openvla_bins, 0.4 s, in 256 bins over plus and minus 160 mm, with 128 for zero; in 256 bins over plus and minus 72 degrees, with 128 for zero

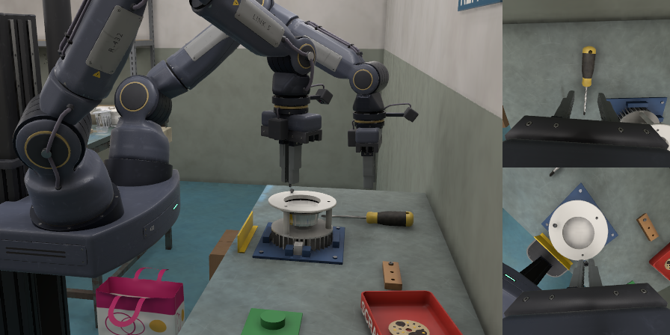R 74 17 1021, 1 97 24, 70 17 -70, 8. L 262 27 1198, 5 97 23, -30 23 -93, 44. Base. Camera 415, 0 -97 -24

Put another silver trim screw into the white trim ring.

124 137 134 128 128 128 0 128 128 128 128 128 128 102 128 128 128
